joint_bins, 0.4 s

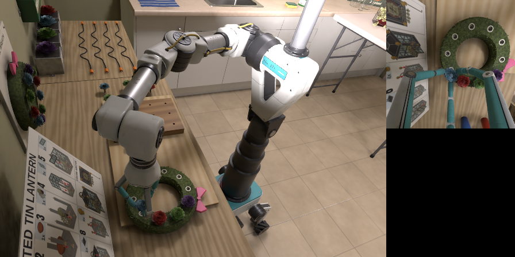R joints 102 -9 -103 38 -74 88 82, 639 169 95, 0 0 -100, -80 59 0, 33, tips 0 -23 199, 20 10 198, -19 11 198. Torso joints 315. Camera 790 522 772, -45 -57 -68, -85 50 14

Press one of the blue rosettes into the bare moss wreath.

128 128 128 128 128 128 128 27 128 124 129 133 131 130 124 130 130 128
